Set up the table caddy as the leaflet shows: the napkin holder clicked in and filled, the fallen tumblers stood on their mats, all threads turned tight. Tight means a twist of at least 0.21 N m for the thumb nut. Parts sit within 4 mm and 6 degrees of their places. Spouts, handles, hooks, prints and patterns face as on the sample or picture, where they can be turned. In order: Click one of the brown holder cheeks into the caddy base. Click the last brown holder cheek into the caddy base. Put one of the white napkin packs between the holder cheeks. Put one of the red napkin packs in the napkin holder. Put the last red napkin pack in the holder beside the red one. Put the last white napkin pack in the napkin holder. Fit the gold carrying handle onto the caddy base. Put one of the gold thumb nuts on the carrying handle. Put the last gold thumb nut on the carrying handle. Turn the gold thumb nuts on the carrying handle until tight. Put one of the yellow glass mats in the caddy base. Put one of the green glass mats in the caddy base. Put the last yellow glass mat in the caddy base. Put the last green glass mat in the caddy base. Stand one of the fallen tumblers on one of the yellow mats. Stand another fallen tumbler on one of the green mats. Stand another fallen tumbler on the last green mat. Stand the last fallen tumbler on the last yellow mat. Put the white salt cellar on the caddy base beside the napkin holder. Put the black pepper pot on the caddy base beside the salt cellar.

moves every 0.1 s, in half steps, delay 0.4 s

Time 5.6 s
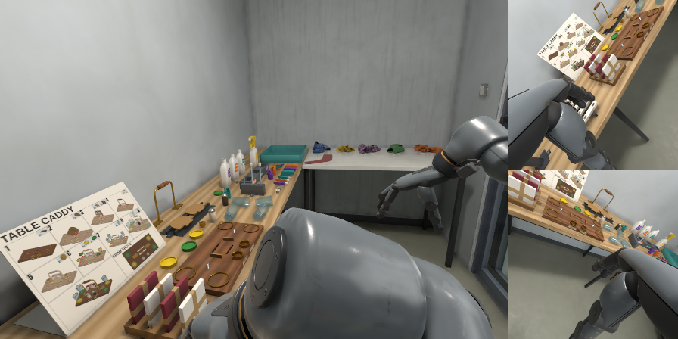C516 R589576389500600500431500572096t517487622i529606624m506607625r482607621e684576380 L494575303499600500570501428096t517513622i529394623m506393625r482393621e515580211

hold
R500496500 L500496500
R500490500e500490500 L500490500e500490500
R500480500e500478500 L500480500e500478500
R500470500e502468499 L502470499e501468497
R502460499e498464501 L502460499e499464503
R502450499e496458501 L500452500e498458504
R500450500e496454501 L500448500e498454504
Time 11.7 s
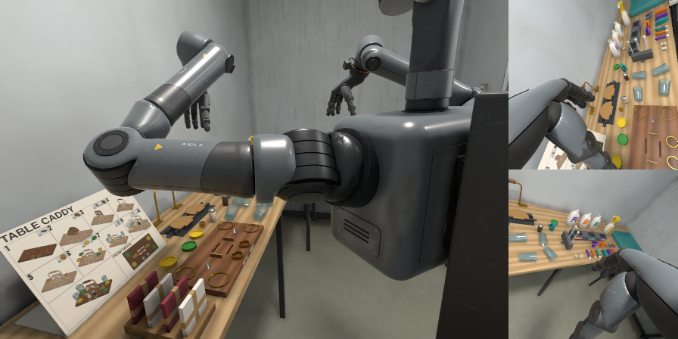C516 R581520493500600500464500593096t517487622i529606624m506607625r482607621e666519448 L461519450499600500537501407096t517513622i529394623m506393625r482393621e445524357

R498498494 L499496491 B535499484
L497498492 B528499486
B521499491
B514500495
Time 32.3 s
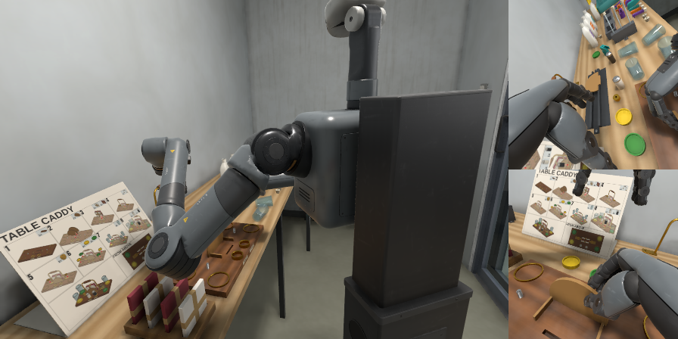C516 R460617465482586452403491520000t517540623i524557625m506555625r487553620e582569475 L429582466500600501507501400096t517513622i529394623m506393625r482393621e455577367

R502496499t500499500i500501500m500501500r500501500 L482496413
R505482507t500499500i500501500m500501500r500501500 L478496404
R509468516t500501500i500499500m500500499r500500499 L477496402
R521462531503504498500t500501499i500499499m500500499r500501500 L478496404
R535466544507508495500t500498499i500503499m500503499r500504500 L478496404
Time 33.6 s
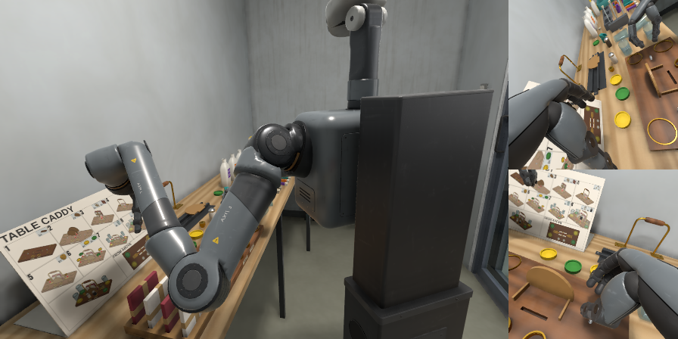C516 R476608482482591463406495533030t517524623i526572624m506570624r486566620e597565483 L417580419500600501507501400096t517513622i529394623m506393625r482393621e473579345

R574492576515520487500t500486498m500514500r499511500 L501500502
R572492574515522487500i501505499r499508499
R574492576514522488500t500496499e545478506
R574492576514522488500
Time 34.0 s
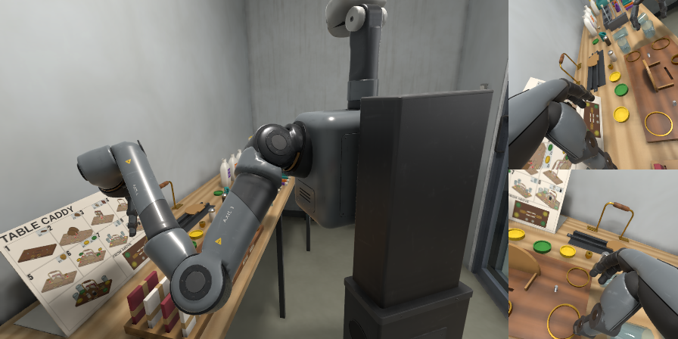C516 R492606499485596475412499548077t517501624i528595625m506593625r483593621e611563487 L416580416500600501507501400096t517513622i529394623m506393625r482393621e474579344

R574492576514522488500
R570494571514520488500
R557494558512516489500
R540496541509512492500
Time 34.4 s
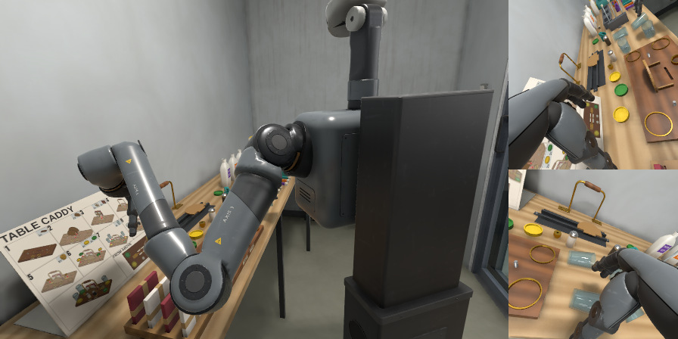C516 R508604516491599488421501561096t517487622i529606624m506607625r482606621e621559488 L416580416500600501507501400096t517513622i529394623m506393625r482393621e474578344

R519498521
hold
R500500500
hold
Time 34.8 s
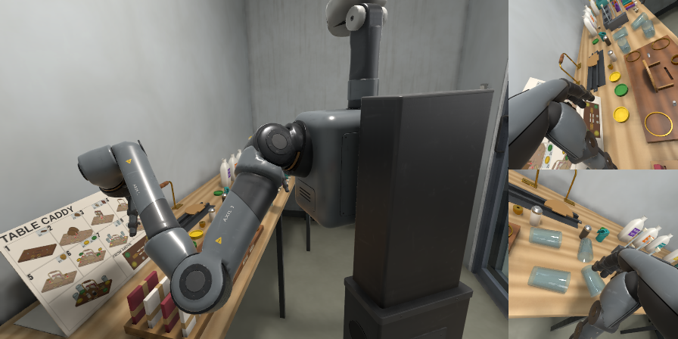C516 R523603531498600498431500572096t517487622i529606624m506607625r482607621e628556488 L416580416500600501507501400096t517513622i529394623m506393625r482393621e474578344

hold
hold
hold
R498500501
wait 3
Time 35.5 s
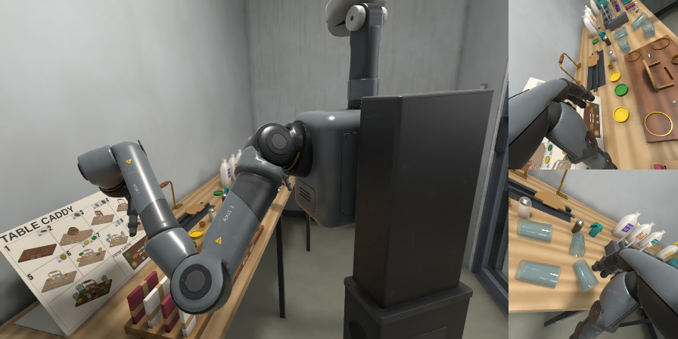C516 R526603534500600500433500574096t517487622i529606624m506607625r482607621e629556488 L416580416500600501507501400096t517513622i529394623m506393625r482393621e474578344

B502500504
B509500514
B520501529
R497504502 L497502502 B530501545
R493506505 B538502556
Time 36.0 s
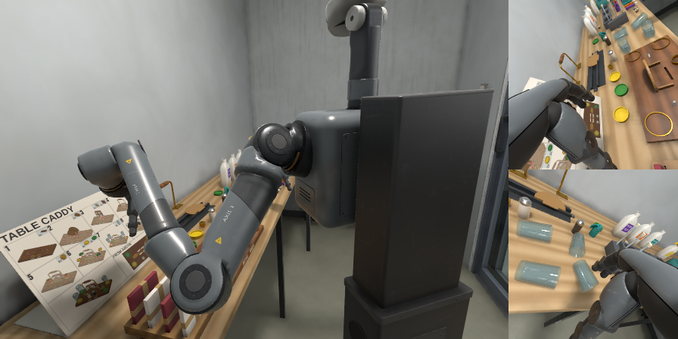C516 R525603534500600500433500574096t517487622i529606624m506607625r482607621e629556488 L416580416500600501507501400096t517513622i529394623m506393625r482393621e474578344

R494504502 L497502502 B544503564
B549503571
L501500497500498500500 B550503572
R497500499 L499502498 B550503571
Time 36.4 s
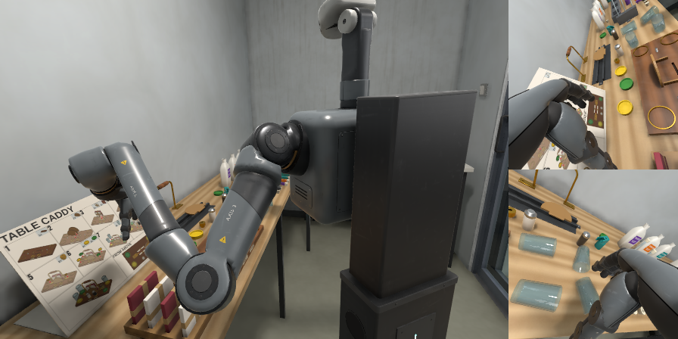C516 R509602538500600500426500567096t517487622i529606624m506607625r482607621e619556500 L411580410500600501517501401096t517513622i529394623m506393625r482393621e476578344

B547503569
B542503561
R502498499 B535502550
L503498498 B526501536
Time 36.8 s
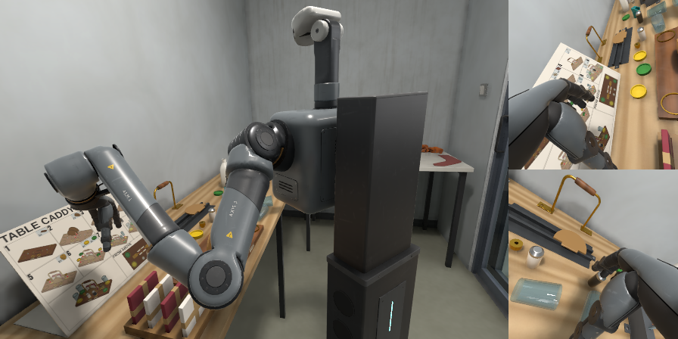C516 R471603542500600500414500550096t517487622i529606624m506607625r482607621e588556527 L402580397500600500538501407096t517513622i529394623m506393625r482393621e480578346

B516501522
R507498500 L504496502
R507498500 L503498501500502500500
hold
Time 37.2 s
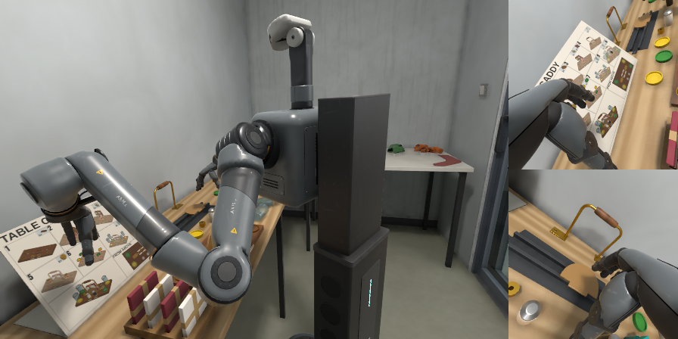C516 R439603540500600500406500534096t517487622i529606624m506607625r482607621e555556546 L397581385500600500553500415096t517513622i529394623m506393625r482393621e483578348

hold
R498500501 L498500501
hold
hold
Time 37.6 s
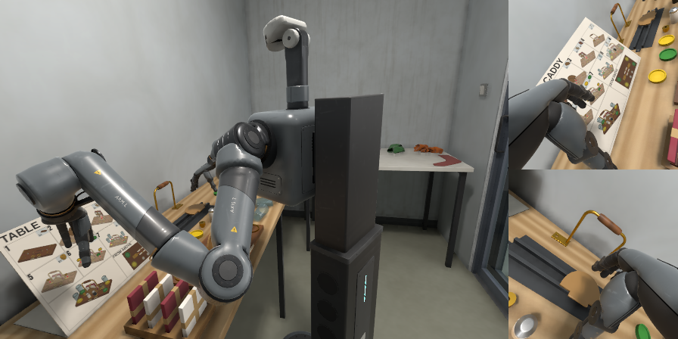C516 R436603539500600500405500532096t517487622i529606623m506607625r482607621e548556550 L397580383500600500555500416096t517513622i529394623m506393625r482393621e483578349

hold
R490512507 L502516499
R475528517 L502538499
R459546528500498500500 L500560500
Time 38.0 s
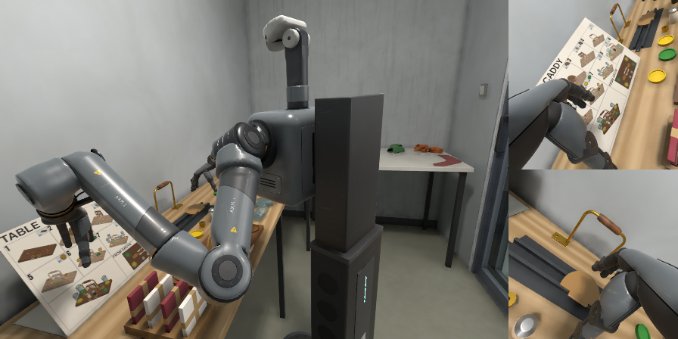C516 R435603539500600500405500532096t517487622i529606623m506607625r482607621e548556549 L396580383500600500555500416096t517513622i529394623m506393625r482393621e483578349

R449556535 L500572500
R447562539 L502564499
R448560538501498502500 L504546499
R460548530 L503522501
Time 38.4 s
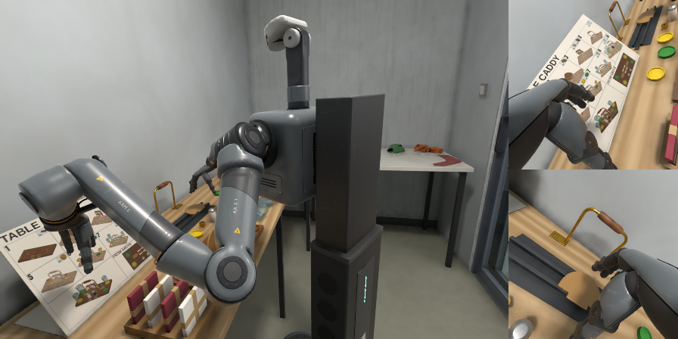C516 R432606541500600500405500532096t517487622i529606623m506607625r482607621e546557549 L397585383500600500555500416096t517513622i529394623m506393625r482393621e485579349

R473532521 L501506502
R486516512
hold
hold
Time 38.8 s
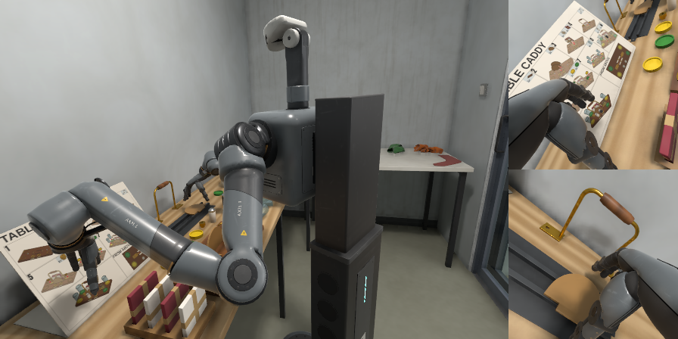C516 R422618548501600499405501531096t517487622i529606623m506607625r482607621e535560543 L397597383500600501555500416096t517513622i529394623m506393625r482393621e490582352

hold
R499514498
R497528499
R500534500
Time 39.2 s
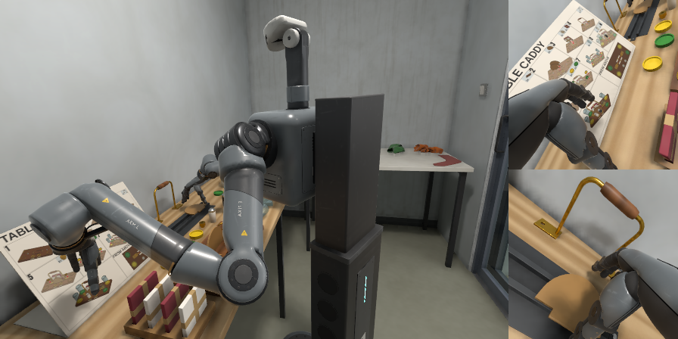C516 R418622551500600500405500530096t517487622i529606623m506607625r482607621e531560540 L397598383500600500555500416096t517513622i529394623m506393625r482393621e490583352

R501532502
R500530500
R500524500
R500514500
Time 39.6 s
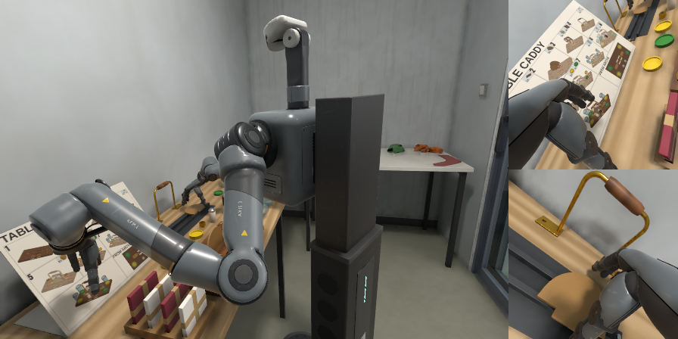C516 R418626551500600500405500530096t517487622i529606623m506607625r482607621e531562539 L397598383500600500555500416096t517513622i529394623m506393625r482393621e490583352

hold
hold
Rt500503501i500498501m500497500r500496500
Rt500505502i500496502m500495500r501494500
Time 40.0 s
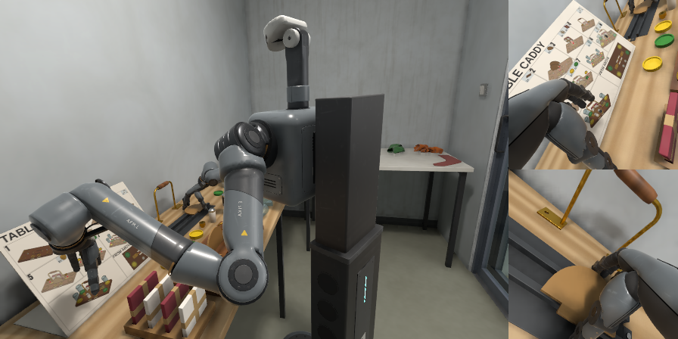C516 R418632551500600500405500530096t517487622i529606623m506607625r482607621e530564537 L397598383500600500555500416096t517513622i529394623m506393625r482393621e490583352

Rr501494500
Rt500506501i500495501m500495500r501494500
Rt500502501i500501500m500495500r501494500
Rt500499500m500495500r501494500
Rm500495500r501494500
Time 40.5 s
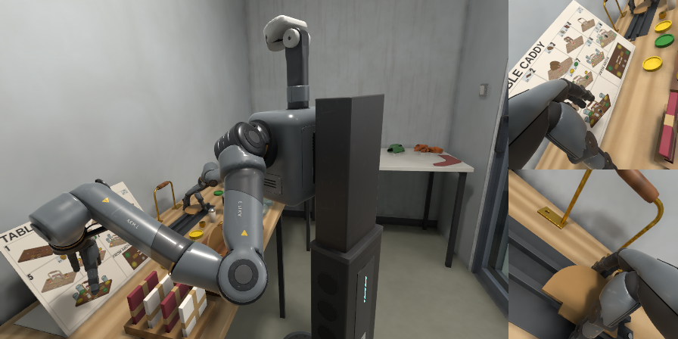C516 R418632551500600500405500530096t517490623i529603625m506603625r482602621e529564536 L397598383500600500555500416096t517513622i529394623m506393625r482393621e490583352

Rm500495500r501494500
Rm500495500r501494500
Rt500507502i500498501m500499500r500502500
Rt500518504i500492502m500498500
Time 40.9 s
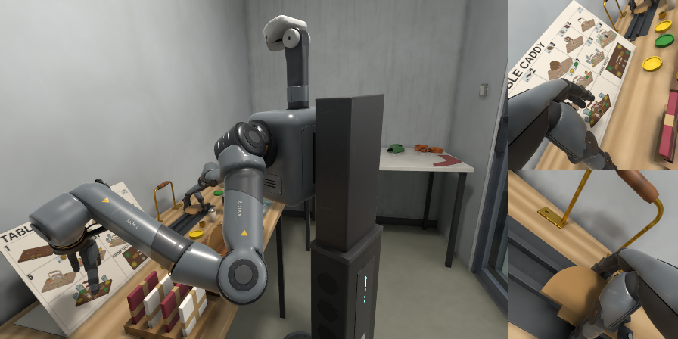C516 R418632551500600500405500530093t517490623i529602625m506598625r483595621e529564536 L397598383500600500555500416096t517513622i529394623m506393625r482393621e490583352

Rt500528504i499487503m500494500
Rt501528503i499486503m500491500
Rm500490500
Ri499485503
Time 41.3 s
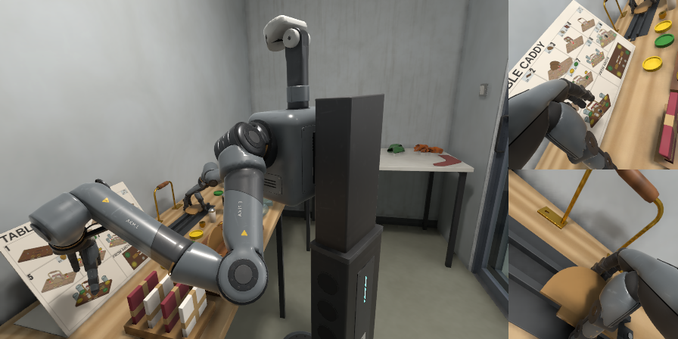C516 R418632551500600500405500530090t517491623i528601625m506596625r483591621e529564536 L397598383500600500555500416096t517513622i529394623m506393625r482393621e490583352

Ri499485503
hold
R500498500 L499498503t500497501i499508502m500503500r500503500
R500482500e502488511 L502490521499500496500t500492502i499514502m500508500r501508500
R501464502e507482517 L504482541500502490500t500489502i498516501m500512500r501512500
R502460503500498507500e518488519 L507470568501504484500t500489501i499512500m500512500r501511500
R506468505497496514500 L510462585501502480500t500488500i499511500m500512500r501511500
